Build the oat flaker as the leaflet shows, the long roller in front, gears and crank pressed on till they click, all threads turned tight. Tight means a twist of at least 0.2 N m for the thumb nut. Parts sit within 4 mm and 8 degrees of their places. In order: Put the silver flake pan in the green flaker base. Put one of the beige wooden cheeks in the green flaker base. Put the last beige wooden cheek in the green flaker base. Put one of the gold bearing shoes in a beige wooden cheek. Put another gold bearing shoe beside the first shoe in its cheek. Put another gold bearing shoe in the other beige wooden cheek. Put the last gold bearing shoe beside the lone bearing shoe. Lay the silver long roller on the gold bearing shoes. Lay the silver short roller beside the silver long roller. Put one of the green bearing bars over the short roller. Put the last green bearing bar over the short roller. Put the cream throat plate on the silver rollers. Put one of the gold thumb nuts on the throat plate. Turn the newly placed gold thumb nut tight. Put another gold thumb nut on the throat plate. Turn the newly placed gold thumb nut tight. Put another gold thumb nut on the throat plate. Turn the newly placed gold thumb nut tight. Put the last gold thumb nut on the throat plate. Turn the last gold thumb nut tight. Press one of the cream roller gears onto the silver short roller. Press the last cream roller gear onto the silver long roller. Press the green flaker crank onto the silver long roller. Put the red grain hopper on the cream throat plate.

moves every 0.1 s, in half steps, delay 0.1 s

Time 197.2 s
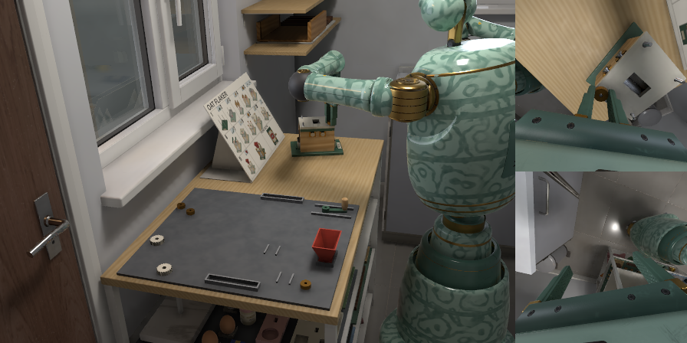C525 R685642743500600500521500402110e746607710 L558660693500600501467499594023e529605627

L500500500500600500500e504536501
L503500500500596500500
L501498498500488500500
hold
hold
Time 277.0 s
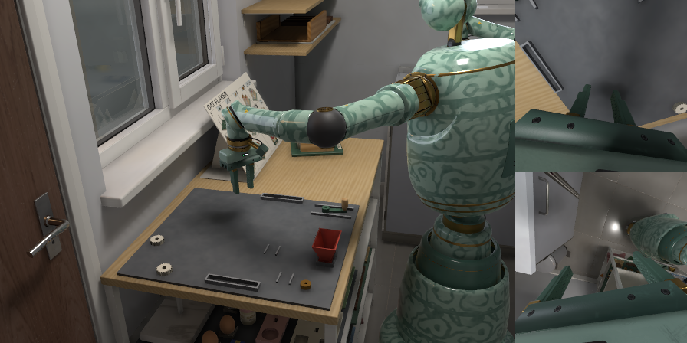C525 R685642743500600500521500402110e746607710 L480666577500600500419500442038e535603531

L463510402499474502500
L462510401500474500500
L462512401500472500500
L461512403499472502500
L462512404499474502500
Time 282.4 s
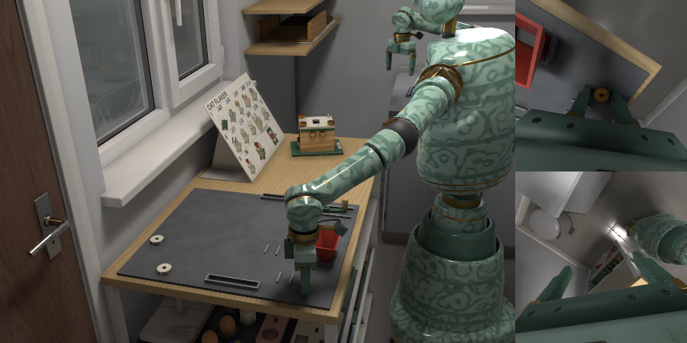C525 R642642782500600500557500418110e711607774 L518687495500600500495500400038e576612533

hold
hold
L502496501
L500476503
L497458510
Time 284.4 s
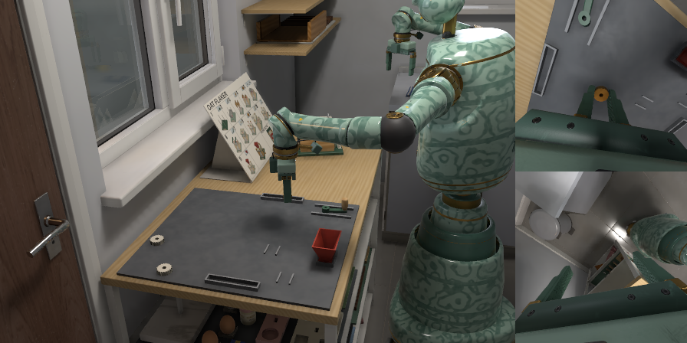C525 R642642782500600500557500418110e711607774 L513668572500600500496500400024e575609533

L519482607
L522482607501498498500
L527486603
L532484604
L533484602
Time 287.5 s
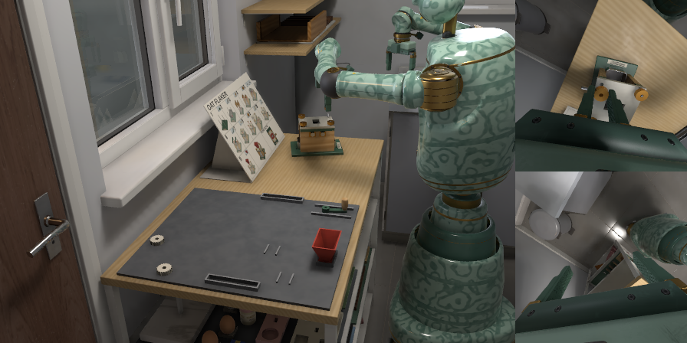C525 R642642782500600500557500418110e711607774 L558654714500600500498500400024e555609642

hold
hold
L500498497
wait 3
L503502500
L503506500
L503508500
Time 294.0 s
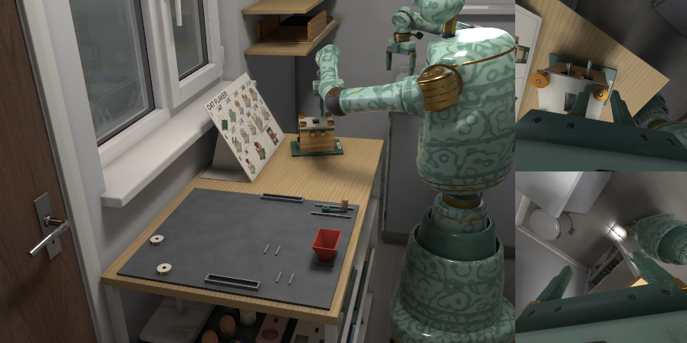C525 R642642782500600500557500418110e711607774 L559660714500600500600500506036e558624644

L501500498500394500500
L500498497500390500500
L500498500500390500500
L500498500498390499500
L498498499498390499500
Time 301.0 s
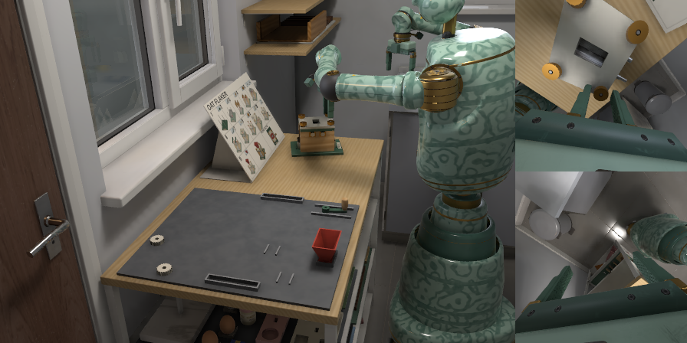C525 R642642782500600500557500418110e711607774 L559660714500600501468500595036e554611642

L501498498498392499500
L501500498498392499500
L500500500500392500500
L500498500500390500500
L501496498500390500500
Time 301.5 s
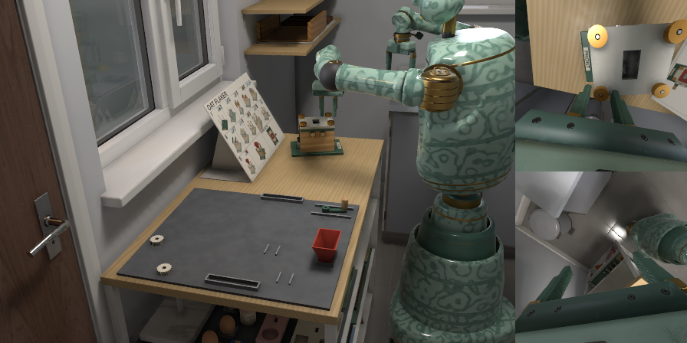C525 R642642782500600500557500418110e711607774 L559660714500600501402500520036e554603642

L501498498500390500500
L500498500498394499500
L500498500498392499500
L500498500500392500500
L500498497500392500500
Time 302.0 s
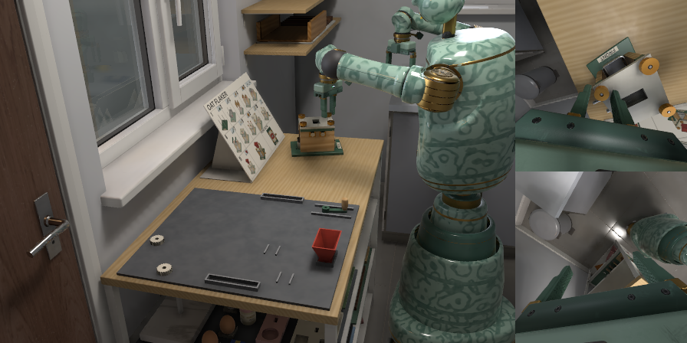C525 R642642782500600500557500418110e711607774 L559660714500600500434500425036e556594643

L500498497500400500500
L500498500500438500500
hold
hold
L501500498500500500464
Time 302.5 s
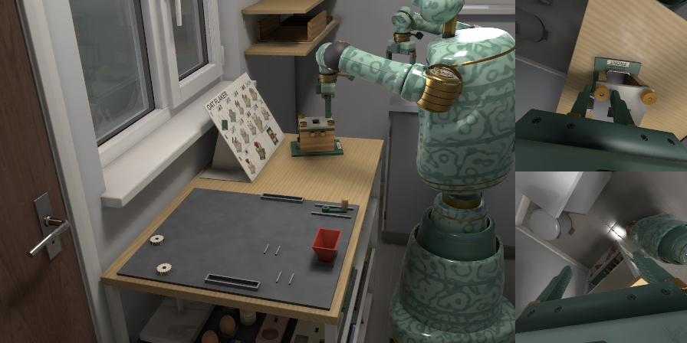C525 R642642782500600500557500418110e711607774 L559660714500600500487500401036e558589644

hold
hold
hold
L500500500500508500500
L503500500500548500500
L500500500503580500500
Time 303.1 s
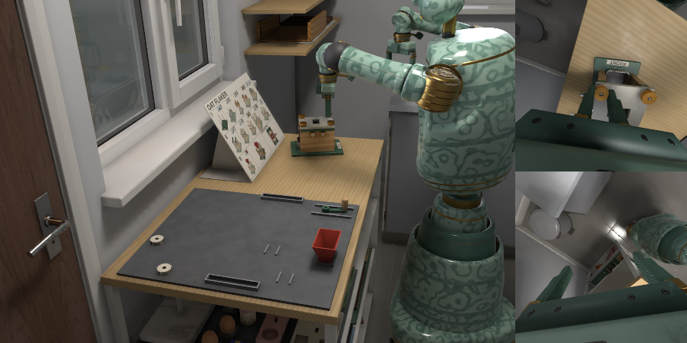C525 R642642782500600500557500418110e711607774 L559660714500600500485500401023e557589644

L501500498501558498500
L501500498500522500500
hold
hold
L501500498500546500500
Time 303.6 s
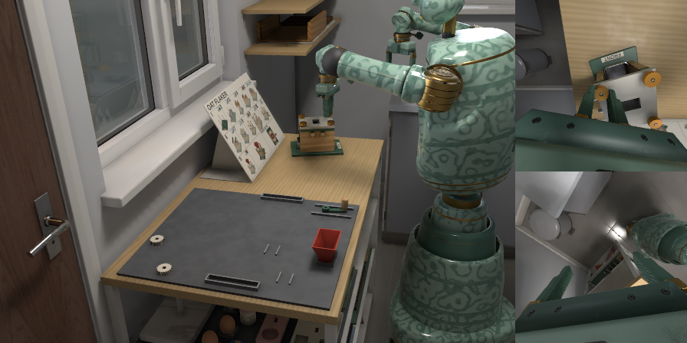C525 R642642782500600500557500418110e711607774 L559660714500600500447500415022e556593643

L503500500500592500500e496522499
L501500498500608500500
L501500498501608498500
L501500498501610498500
L501500498501608498500
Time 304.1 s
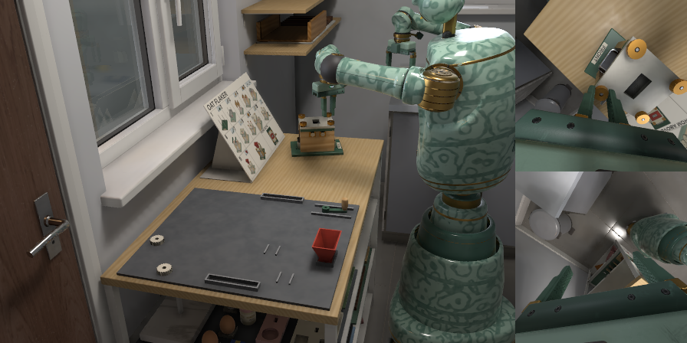C525 R642642782500600500557500418110e711607774 L559660714500600500403500475022e555599642

L501500498501608498500
L501500498500608500500
L501500498501608498500
L501500498501608498500
L500500500501610498500
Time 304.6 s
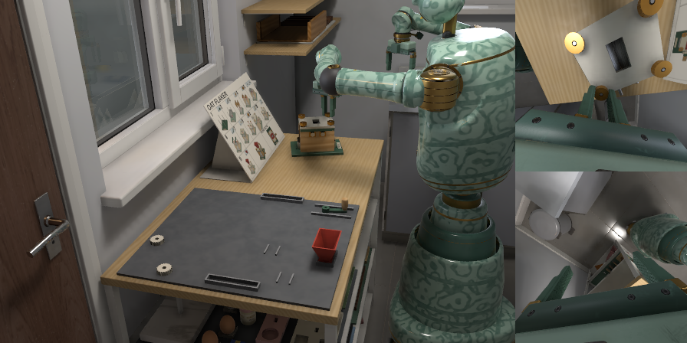C525 R642642782500600500557500418110e711607774 L559660714501600500437500578022e554609642

L500500500502608501500
L500500500502608501500
L500500500503610500500
L500500500501610498500
L500500500503608500500
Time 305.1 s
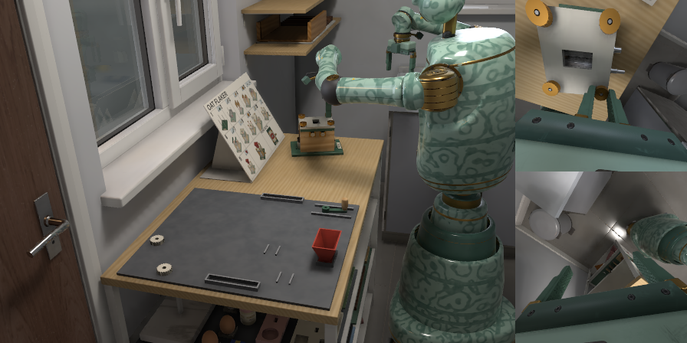C525 R642642782500600500557500418110e711607774 L559660714500600500526500597022e555615642

L502500501503608500500
L502500501503610500500
L502500501503610500500
L502500501501602498514
L503500502501562498500
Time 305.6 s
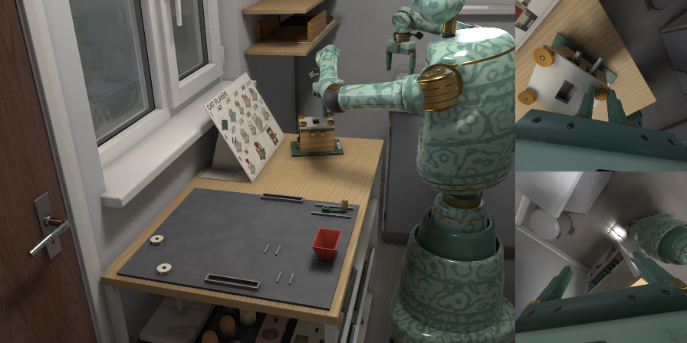C525 R642642782500600500557500418110e711607774 L559660714500600500596500526022e558622643

L503500502503522500500
hold
L501498498500492500500
L500500500500452500500
L500500500500412500500
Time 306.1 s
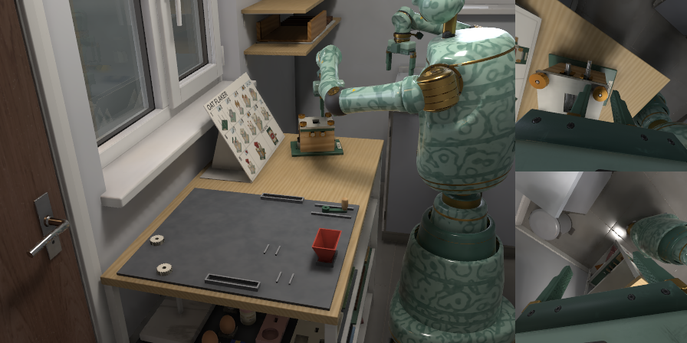C525 R642642782500600500557500418110e711607774 L559660714500600500600500501036e559624644

L500498497500394500500
L500498497500392500500e491478496
L500498500500392500500
L500498500498390499500
L500498500500392500500
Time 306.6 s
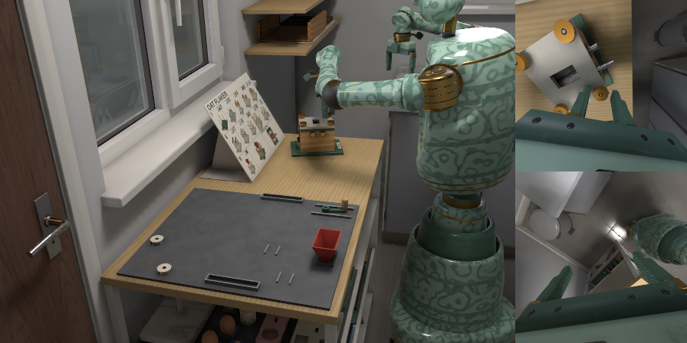C525 R642642782500600500557500418110e711607774 L559660714500600500557500582036e556618643

L500498500500392500500
L501498498500390500500
L501498498500390500500
L501498498500394500500
L500498500498392499500
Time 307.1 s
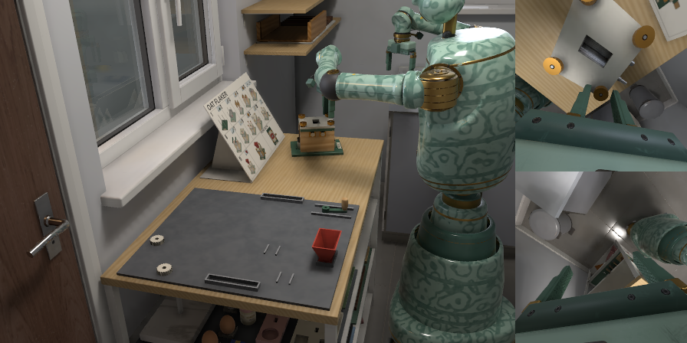C525 R642642782500600500557500418110e711607774 L559660714500600501458499591036e554610642

L498500499498392499500
L501500498500392500500
L501498498500390500500
L500498500500392500500
L500498500500392500500
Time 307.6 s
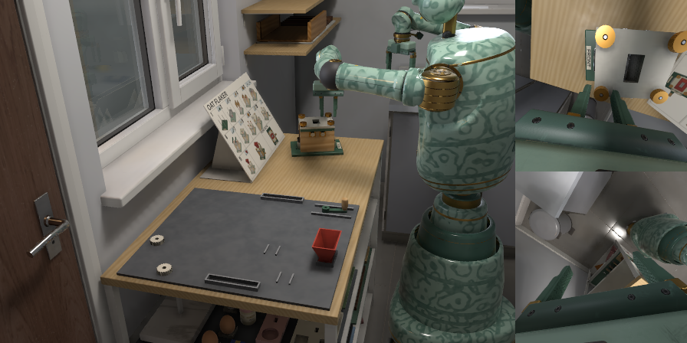C525 R642642782500600500557500418110e711607774 L559660714500600500400500498036e555600642

L501498498500392500500
L501498498500394500500
L500498500500392500500
L500498500500390500500
L500498500501398498500
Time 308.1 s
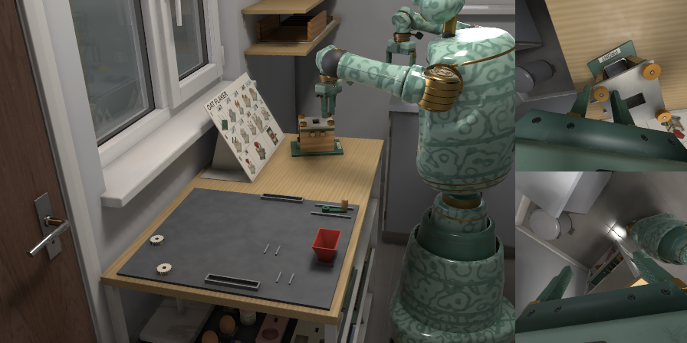C525 R642642782500600500557500418110e711607774 L559660714500600500442500419036e556593643

L501498498501438498500
L501498498500480500500
hold
L500498500500502500464
hold
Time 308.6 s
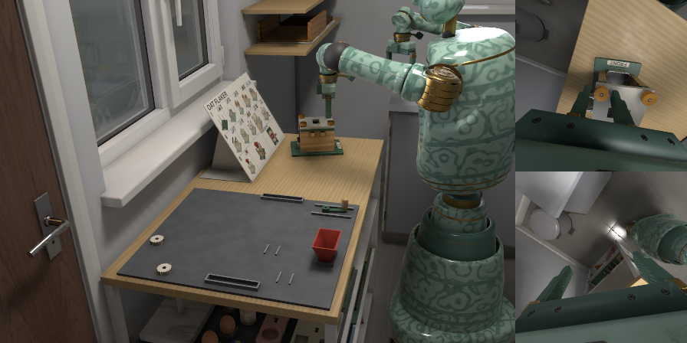C525 R642642782500600500557500418110e711607774 L559660714500600500487500401036e557589643

hold
hold
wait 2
L503500500500546500500
L503500500500592500500
L503500500500608500500
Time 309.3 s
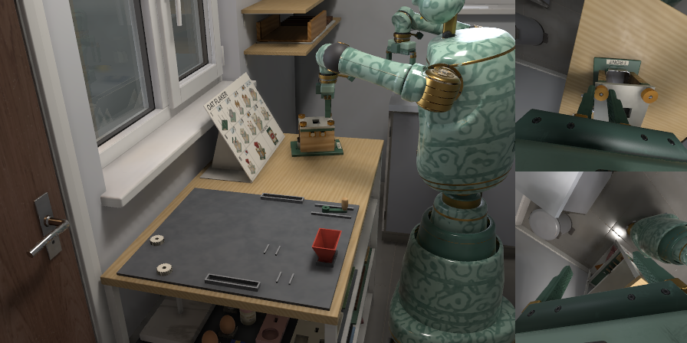C525 R642642782500600500557500418110e711607774 L559660714500600500473500404023e557590643

L503500500501610498500e492528497
L501500498501612498500
L501500498500610500500
L501500498500608500500
L501500498500608500500
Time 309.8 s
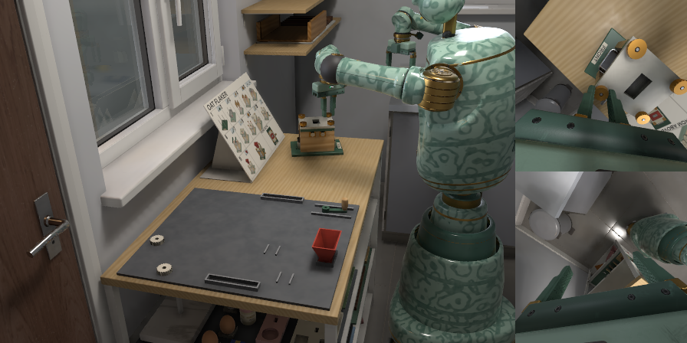C525 R642642782500600500557500418110e712607774 L559660714500600500403500475023e555599642

L501500498501608498500
L501500498501610498500
L501500498500608500500
L501500498500608500500
L500500500500610500500
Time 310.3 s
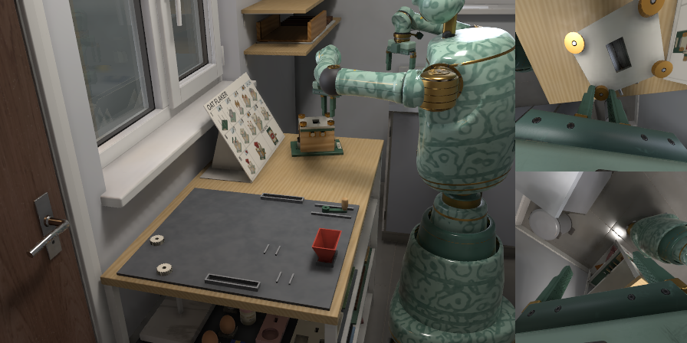C525 R642642782500600500557500418110e711607774 L559660714501600500429500571023e554607642

L500500500502608501500
L500500500502610501500
L500500500501608498500
L500500500501608498500
L500500500503610500500
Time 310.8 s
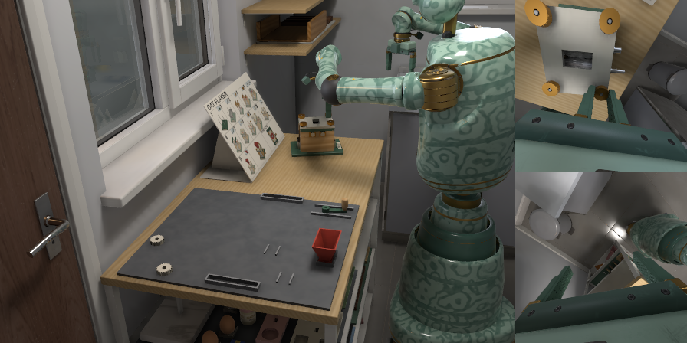C525 R642642782500600500557500418110e711607774 L559660714501600500525500597023e556615642

L502500501503608500500
L502500501502608501500
L502500501503608500500
L502500501501600498500
L502500501501562498500
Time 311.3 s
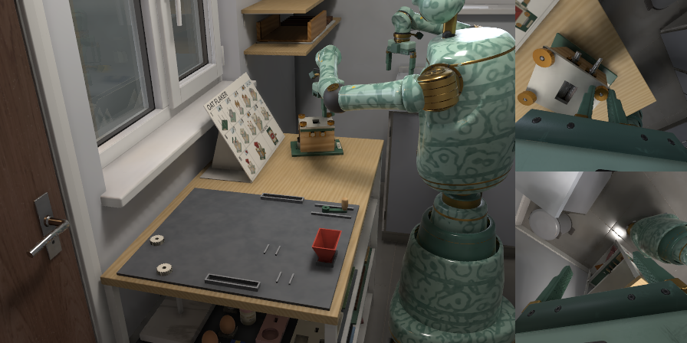C525 R642642782500600500557500418110e711607774 L559660714500600500596500526022e558622643

L502500501501520498500
hold
hold
L502500501500500500514
hold
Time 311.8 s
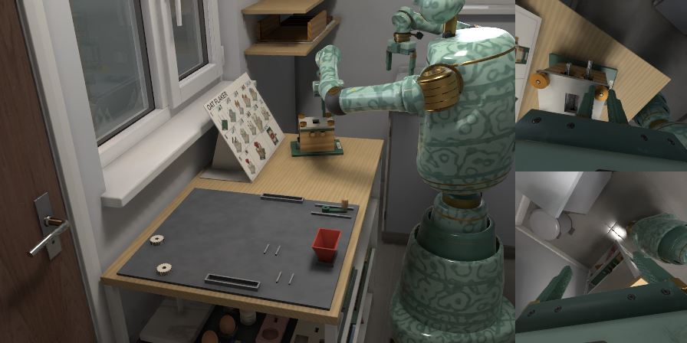C525 R642642782500600500557500418110e711607774 L559660714500600500600500499022e559624644

hold
L503500500
L503500500501476498500
L501498498500434500500
L500498497500406500500e489482494
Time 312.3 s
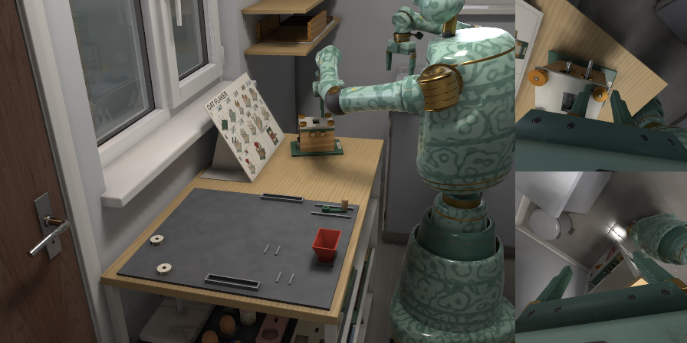C525 R642642782500600500557500418110e711607774 L559660714501600500599499513036e559624644

L501498498500398500500
L500498500500400500500
L500498500499398502500
L501500498498398499500
L498500499500400500500
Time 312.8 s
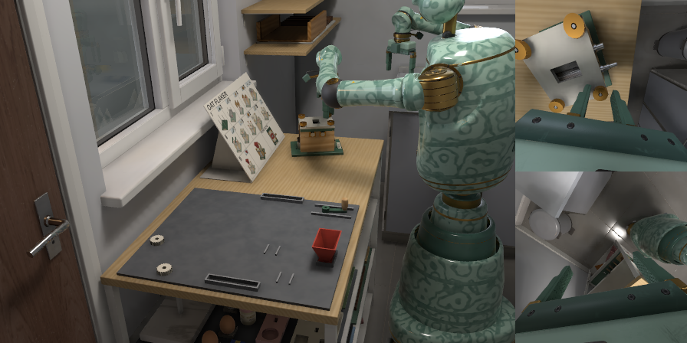C525 R642642782500600500557500418110e711607774 L559660714500600500545500589036e556617643

L498498499500400500500
L501498498500398500500
L501498498498398499500
L500498500498400499500
L500498500500398500500
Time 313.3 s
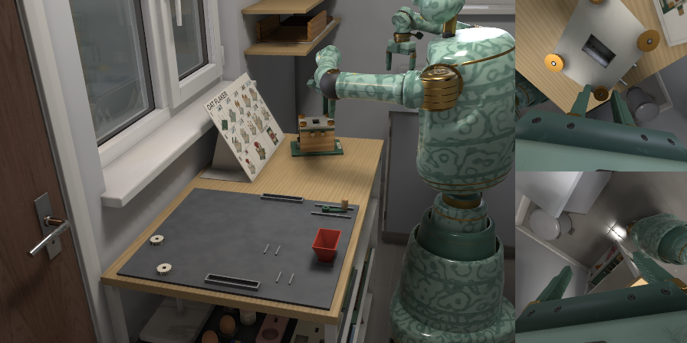C525 R642642782500600500557500418110e711607774 L559660714501600500451500587036e554610642

L501498498500400500500
L501498498500400500500
L500498500498398499500
L500500500498398499500
L500500500500398500500
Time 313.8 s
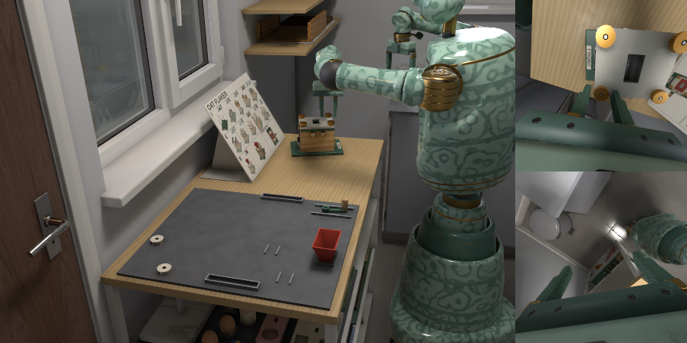C525 R642642782500600500557500418110e711607774 L559660714501600500400501509036e554602642

L501498498500420500500
L501498498500464500500
hold
hold
L501498498500502500464
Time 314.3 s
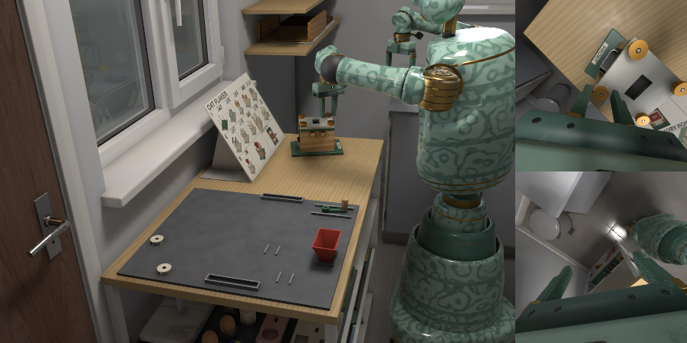C525 R642642782500600500557500418110e711607774 L559660714500600500407501464036e555598642

hold
hold
L500498500
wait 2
L500498500500542500500
L500498500500586500500
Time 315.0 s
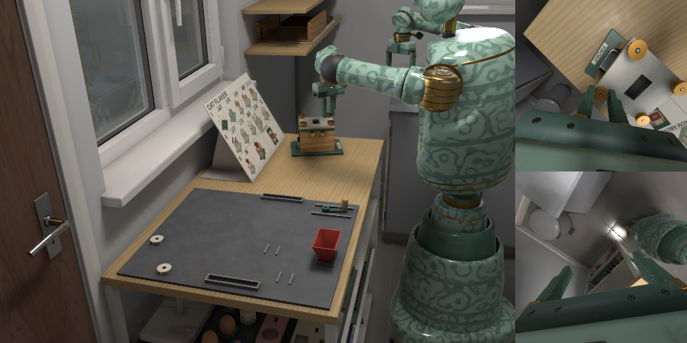C525 R642642782500600500557500418110e711607774 L559660714500600500405500469024e555598642

L500498500501600498500
L500498500501602498500
L500498500500602500500
L500498500501604498500
L500498500503604500500
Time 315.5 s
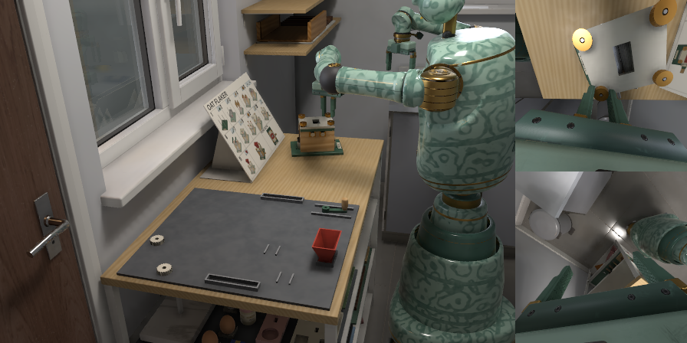C525 R642642782500600500557500418110e711607774 L559660714501600500419500559024e554605642

L501500498502602501500
L500500500502600501500
L500500500500600500500
L500500500500474500500
hold
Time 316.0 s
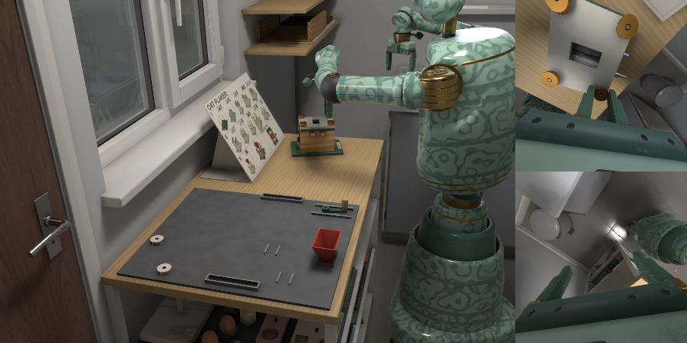C525 R642642782500600500557500418110e711607774 L559660714501600500489500599024e555613642

hold
L503498500
hold
R496500499 L503498500500498500516
R476502499
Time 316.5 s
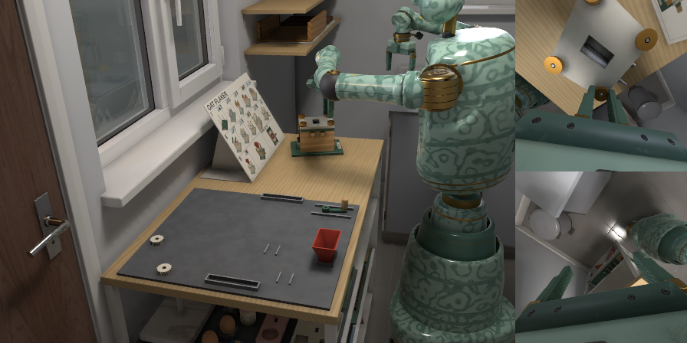C525 R642642782500600500557500418110e711607774 L559660714500600501464500593025e554611642

R452508501 L501494498
R427512500 L500476497
R414514501500500500460 L497458488500498500500
R407514500502500501460 L493458457500494500500
R407514500502500501460 L491470426500490500500
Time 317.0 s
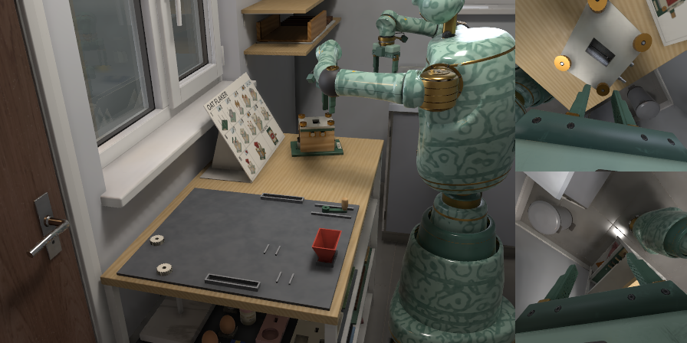C525 R624646782501600499557499418074e698603781 L559654712500600501462499592038e554607641

R407512500500500503478 L488480406498490499500
R414512501 L489486399498490499500
R434510501 L490492397498488499500
R454508501 L489492394498488499500
R477502500 L488490393498488499500
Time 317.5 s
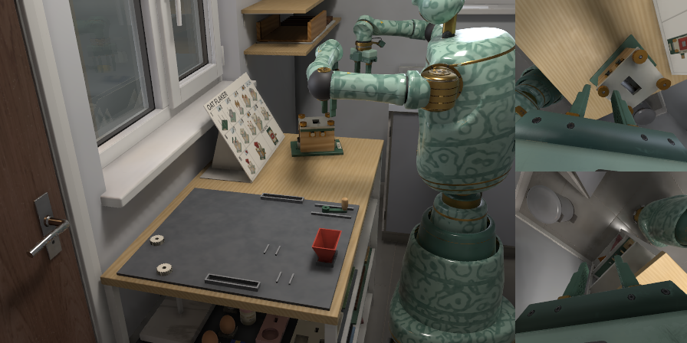C525 R602650782500600499557499418048e674601785 L555649683500600501452499588038e542601611

R494500498 L489490394497488498500
R500498500500500500500 L489492394497488498500e499494399
L488492396498488499500e505500396
L488492396498488499500e513500400
Re500494500 L488492393497486500500
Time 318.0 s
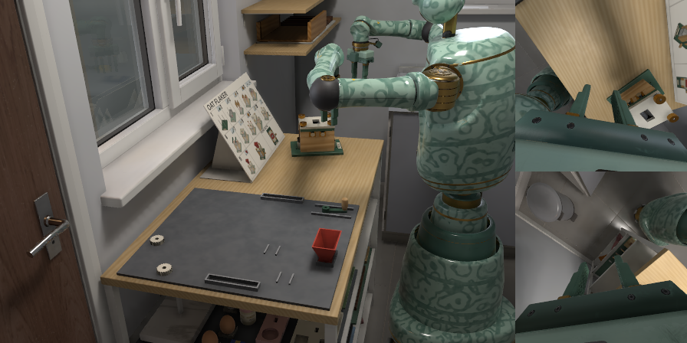C525 R601650782500600499557499418048e673601785 L552647654500600501442499581038e543600582

L488492396497488500500
L488490396498488499500
L488490396498488499500
L488492396497488500500
L488492396497488500500
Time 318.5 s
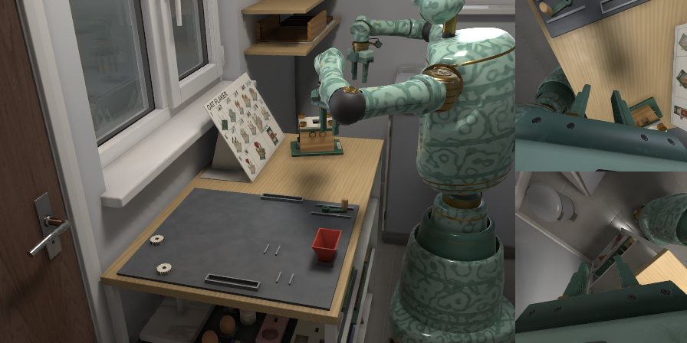C525 R601650782500600499557499418048e673600785 L549645629500600501433499575038e551600559

L488492396498488499500
L489492394498488499500
L488492393498488499500
L488490396498488499500
L487490398497488500500
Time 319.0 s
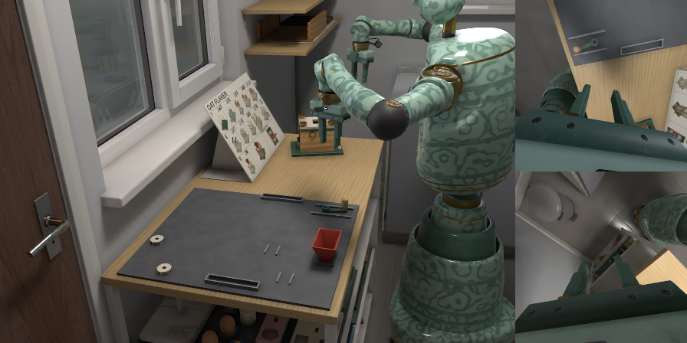C525 R601650782500600499557499418048e673600785 L546643600500600501425499567038e571602536

L487492398497488500500
L489494402497490500500
L492494421498492499500
L494496445498494499500
L496498472497496500500
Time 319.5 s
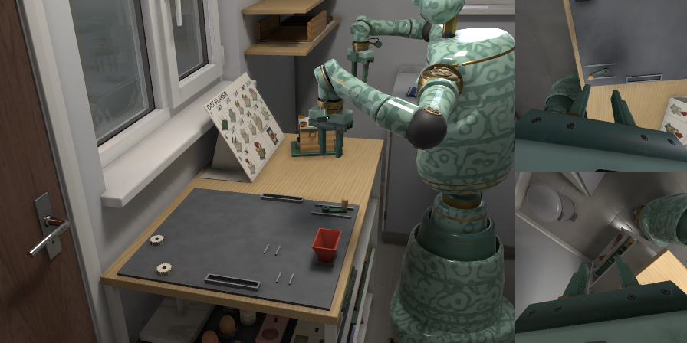C525 R601649782500600499557500418048e673600785 L543641577500600501419500559038e590604525

hold
L501500498
hold
B500501501
B500508506
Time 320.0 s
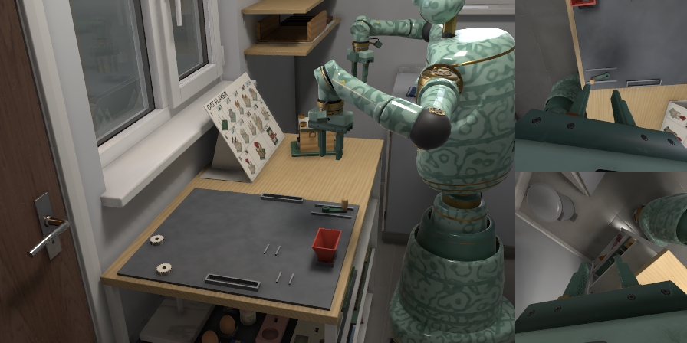C525 R601650782500600499557500418048e673600785 L543641574500600500419500558038e592604525

B499519515
B498530523
B498540530
R501498496 B498545535
B497548537
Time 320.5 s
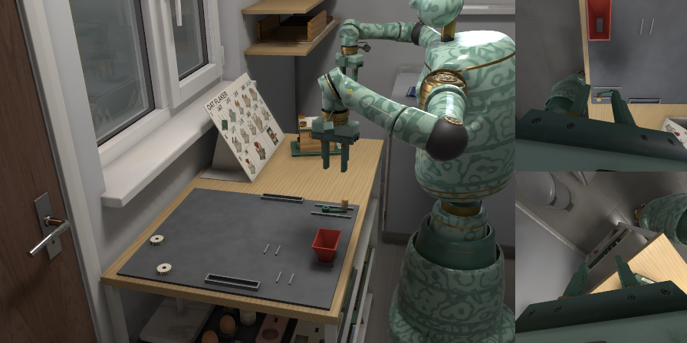C525 R584650762500600499563499423048e659600773 L543641550500600499414500551038e595604508

B497547536
B498544534
B498537529
B499527521
B500516512
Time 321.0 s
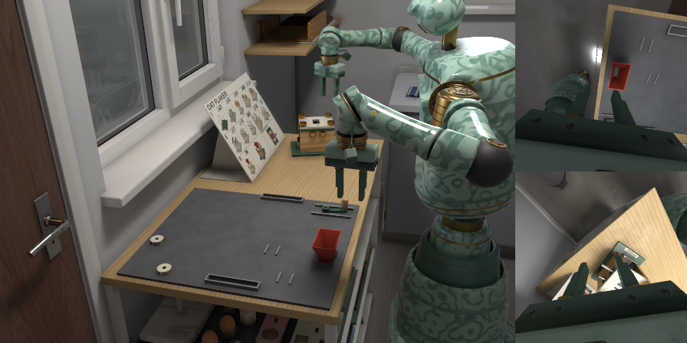C525 R561649729500600500572500431048e633600749 L547641514500600500409500540038e605604478

B500508506
B502512510
B505525520
B506538529
B507546536
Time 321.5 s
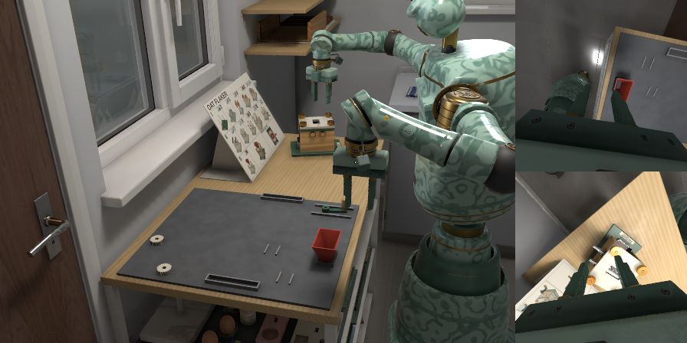C525 R551650715500600499576499435048e623600739 L550640499500600499406500535038e608604466

B508551540
B509551540
B508547537
B506540531
B505529522
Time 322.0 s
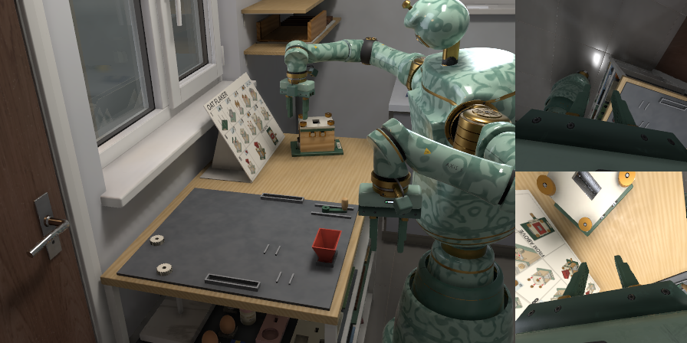C525 R527650673501600500585499447048e594600707 L556641459500600500402500521038e620604436

B503515512
B503509507
B507516513
B512529525
B516540534
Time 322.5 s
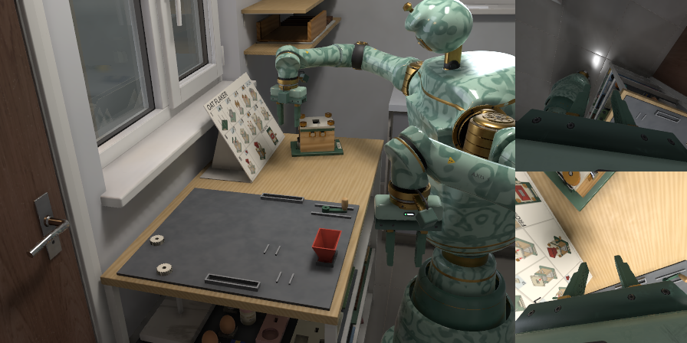C525 R518650657500600499588499452048e583600693 L560640446500600499401500515038e625604424

B519548540
B520551543
B519549541
B516543536
B513532527
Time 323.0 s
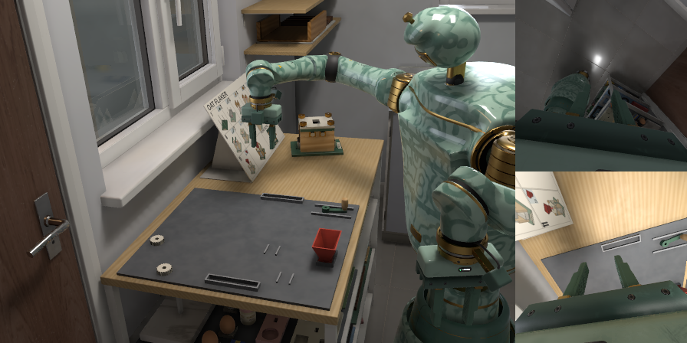C525 R496650610501600500594499466048e556600658 L570641407500600500400500500038e637604397

B508519516
hold
hold
hold
hold
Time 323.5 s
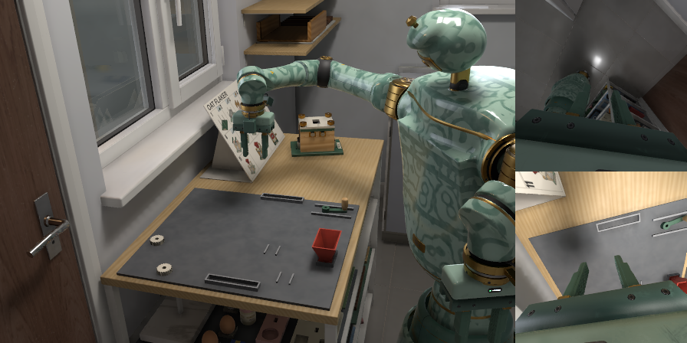C525 R492650598500600500595500470048e547600644 L574641398500600500400500496038e643604388

hold
hold
hold
R478508486498510506500
R454520468496522515500
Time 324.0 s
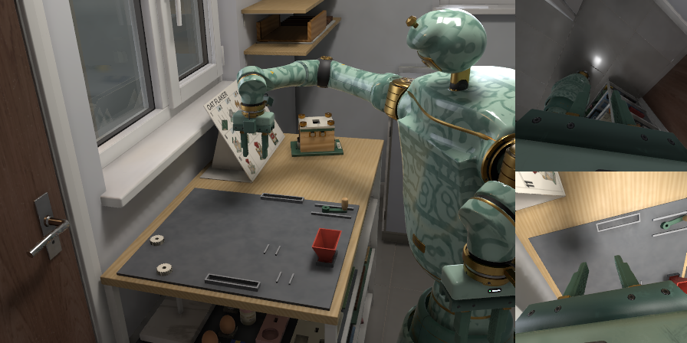C525 R491650597500600499595500469048e547600644 L574641398500600500400500496038e643604388

R433530452493530522500
R417534445491538528500
R412536441487540530500
R408536436484540531500
R409536439483540530500
